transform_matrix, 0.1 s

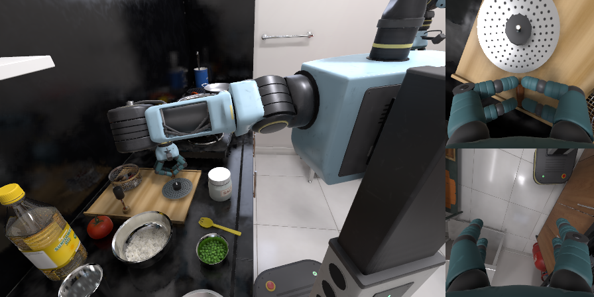R 332 -402 337, 0 0 -100, 0 100 0, 112, tips 19 -66 131, 19 66 131, -19 66 131, -19 -66 131. L 361 487 22, -17 -3 -99, -17 99 0, 3, tips 19 10 109, 19 -9 109, -19 -11 108, -19 11 108. Base. Camera -300 404 535, 83 -16 -54, -22 -97 -5
right matrix: -1.000 0.000 -0.002 0.332 0.000 1.000 0.001 -0.402 0.002 0.001 -1.000 0.337; gripper: 0.112; thumb: 0.019 -0.066 0.131; index: 0.019 0.066 0.131; middle: -0.019 0.066 0.131; ring: -0.019 -0.066 0.131
left matrix: -0.971 -0.170 -0.169 0.361 -0.167 0.985 -0.031 0.487 0.172 -0.002 -0.985 0.022; gripper: 0.003; thumb: 0.019 0.010 0.109; index: 0.019 -0.009 0.109; middle: -0.019 -0.011 0.108; ring: -0.019 0.011 0.108
base: 0.000 0.000 0.000

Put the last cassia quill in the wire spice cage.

right matrix: -1.000 0.000 -0.001 0.332 0.000 1.000 0.001 -0.401 0.001 0.001 -1.000 0.337
left matrix: -0.971 -0.170 -0.169 0.361 -0.167 0.985 -0.031 0.487 0.172 -0.001 -0.985 0.022; gripper: 0.025; thumb: 0.019 0.021 0.109; index: 0.019 -0.021 0.109; middle: -0.019 -0.021 0.109; ring: -0.019 0.021 0.109
